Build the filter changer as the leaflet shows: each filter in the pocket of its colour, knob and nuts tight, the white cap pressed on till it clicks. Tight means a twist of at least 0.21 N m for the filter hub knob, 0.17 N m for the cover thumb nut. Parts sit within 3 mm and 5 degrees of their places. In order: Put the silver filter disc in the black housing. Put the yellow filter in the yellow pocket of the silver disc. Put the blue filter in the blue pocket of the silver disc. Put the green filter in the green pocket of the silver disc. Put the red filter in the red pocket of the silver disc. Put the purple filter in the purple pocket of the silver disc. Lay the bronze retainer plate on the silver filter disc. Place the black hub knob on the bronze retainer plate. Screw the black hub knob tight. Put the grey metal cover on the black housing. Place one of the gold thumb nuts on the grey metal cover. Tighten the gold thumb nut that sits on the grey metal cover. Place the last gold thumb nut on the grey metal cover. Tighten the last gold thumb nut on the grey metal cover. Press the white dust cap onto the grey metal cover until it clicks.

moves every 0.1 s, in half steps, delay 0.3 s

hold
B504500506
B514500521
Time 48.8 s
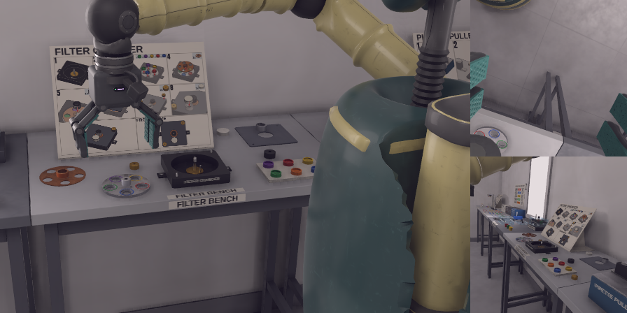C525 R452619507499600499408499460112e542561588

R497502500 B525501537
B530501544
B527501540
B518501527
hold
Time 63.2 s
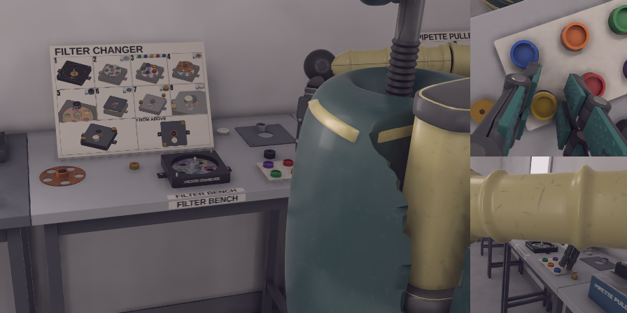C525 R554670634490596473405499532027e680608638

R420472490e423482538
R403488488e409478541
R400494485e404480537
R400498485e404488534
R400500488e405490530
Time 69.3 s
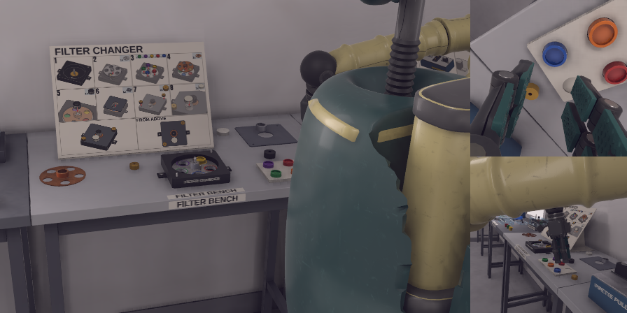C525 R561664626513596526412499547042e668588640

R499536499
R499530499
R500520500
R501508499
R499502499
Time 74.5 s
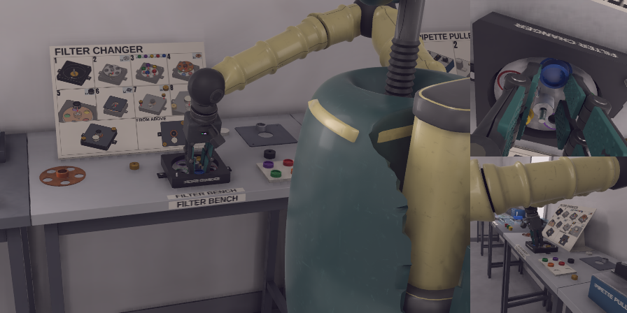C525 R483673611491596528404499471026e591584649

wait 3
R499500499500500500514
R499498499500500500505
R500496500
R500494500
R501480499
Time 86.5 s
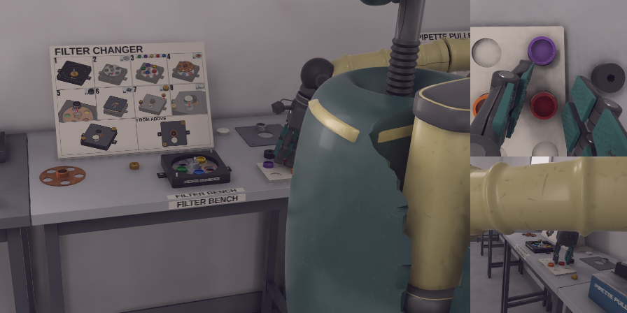C525 R539674632470595500501500600042e676602639

hold
hold
hold
R499486499
R497468500
R489450498e492482500
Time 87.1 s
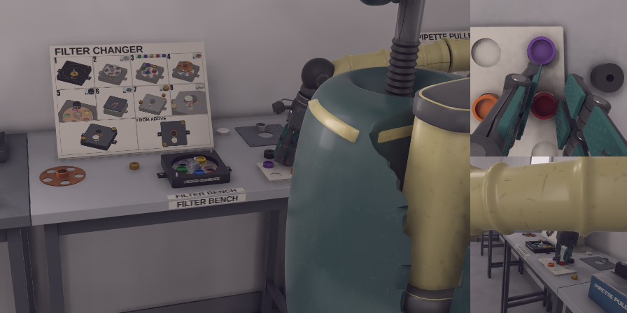C525 R539674632470595501501499600026e676602639

R474442493e476480508
R445456483
R417474476
R401490472
R399496471
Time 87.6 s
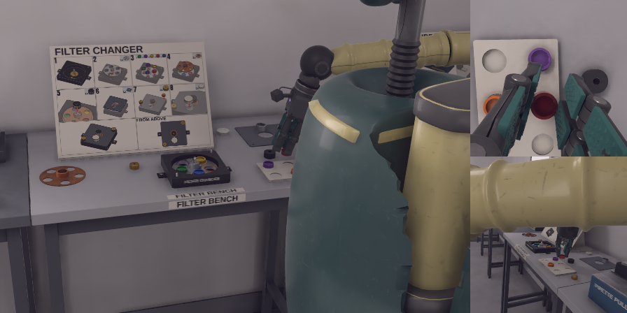C525 R536663631469595501501499600026e670597641

R399498471e387480530
R399500471e391486525
R401502472e393486519
R407506475e399488514
R424520477e413500510
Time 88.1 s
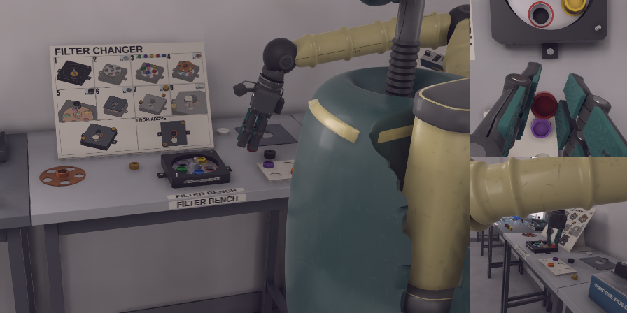C525 R506661623470595501501500600026e640589650

R445534483e434512508
R470538492
R491534498
R501520501
hold
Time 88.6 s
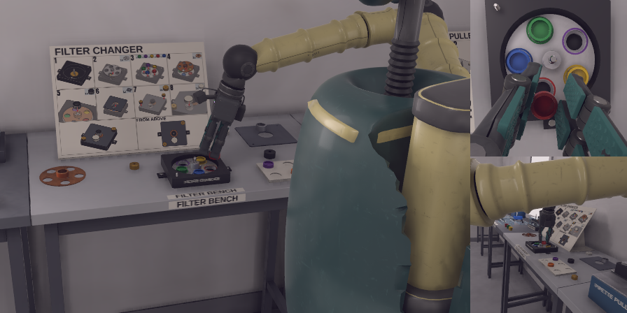C525 R489666617470595500501500600026e618589653

R500500500
hold
hold
R500504500
R500506497
R500506497
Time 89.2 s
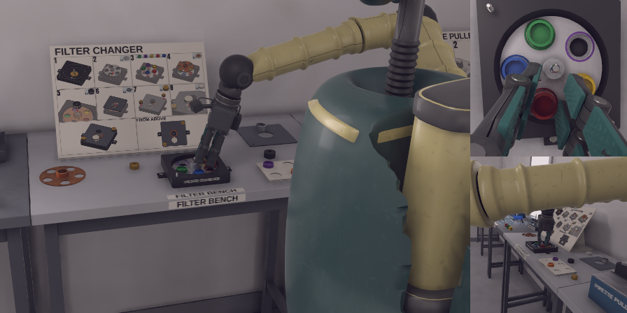C525 R488670617470595501501500600026e618591653

R500506500
R500506500
R500506500
R500506500
R500506500
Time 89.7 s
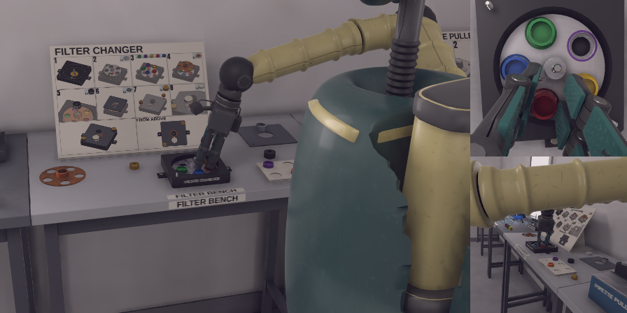C525 R488672617470595501501500600026e618591653

R500500500
hold
hold
hold
hold
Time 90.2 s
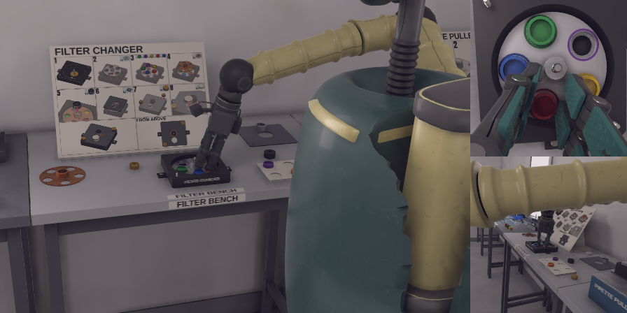C525 R488672617470595501501500600026e618592653

hold
R499498499500500500515
R499498499500500500505
R500498500
R500494500
R500480500
R503466500501502499510
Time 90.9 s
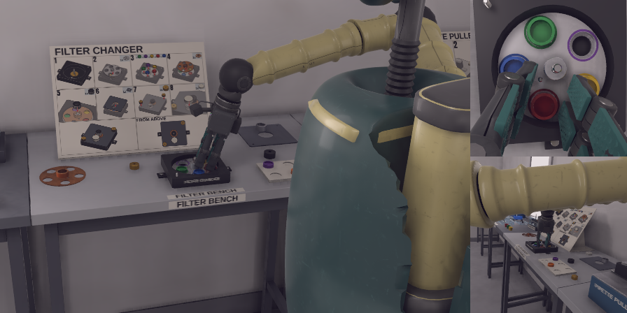C525 R488672617470595501501500600031e618592653

R519460503500510492500
R536462505499518483500
R550474510499522477500
R559490513496524475500
R563500514494526473500
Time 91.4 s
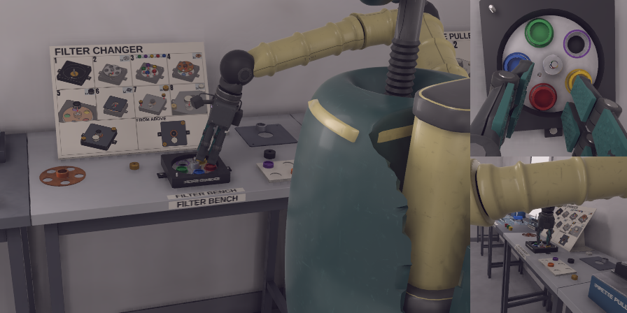C525 R492664618475597502508500600042e620585652

R563502514493526475500e515490495
R562502513493526475500e518496498
R564502512493526475500
R564504512490526475500
R564502512489526476500
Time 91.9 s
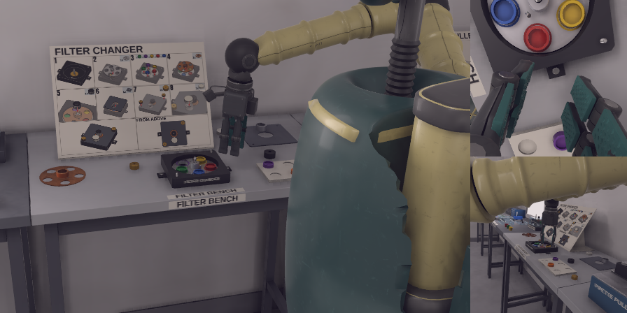C525 R507663621495600501529500596042e625581650

R563502514489526476500
R560502511489526476500
R550502507489522479500
R537502507491516486500e518512501
R520502505495508493500
